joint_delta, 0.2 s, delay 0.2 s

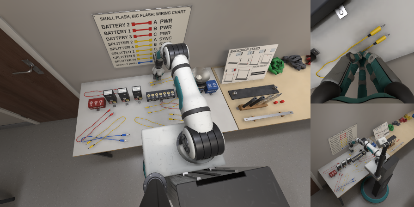R joints -3 75 63 0 42 -5, 711 32 806, 0 0 -100, 99 13 0, 3, tips 0 -9 149, 10 -3 150, 5 7 151, -6 9 149, -9 -2 151. Torso joints 816. Base. Camera 6 177 1741, 44 -7 -90, -17 -99 0

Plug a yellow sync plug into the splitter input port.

R500504497498500494497t500506496i492504495m494491495r506491495l509504496 B500500500
